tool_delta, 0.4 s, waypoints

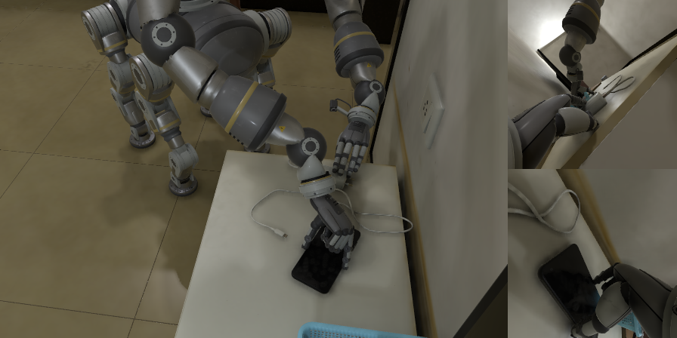R 132 690 485, -28 87 -42, 83 0 -55, 47, tips 12 0 105, 14 81 106, 6 38 53, -8 35 48, -18 35 43. L 197 710 735, -21 84 -50, 32 54 78, 35, tips 20 -59 83, 17 -105 96, 2 -108 98, -14 -93 101, -24 -87 86. Camera 704, 0 70 72, 100 0 0

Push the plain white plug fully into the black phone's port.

R520471492510499516485t503537496i501465499m500500500r499501499l500500500 L505519517492501501484t500510508i501516508m501518507r503503501l501499500
